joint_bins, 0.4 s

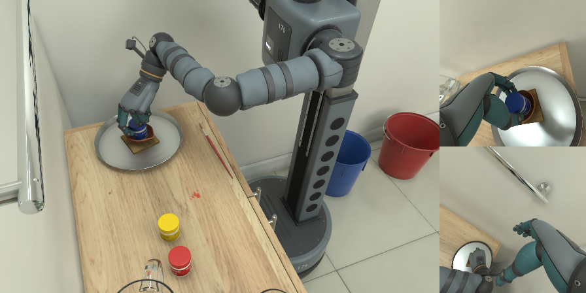R joints 137 3 -80 44 -91 104 -138, 473 -14 1258, 0 0 -100, 100 0 0, 96, tips 15 -12 123, 21 106 124, 4 106 125, -13 107 122, -28 104 102. L joints 86 5 -91 84 51 -101 107, 497 -21 864, 0 1 -100, -87 -50 0, 44, tips 15 -17 124, 24 -76 125, 6 -76 125, -10 -42 56, -22 -42 51. Torso joints 648. Camera 566 765 1554, -25 -65 -71, -94 35 1

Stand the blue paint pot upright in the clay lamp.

128 128 128 129 128 128 128 255 128 128 128 128 128 128 128 128 128 128 128 128 128 128 128 132 128 132 129 131 123 126 218 128 144 128 127 112 128 128 112 128 128 128 133 128 129 133 128
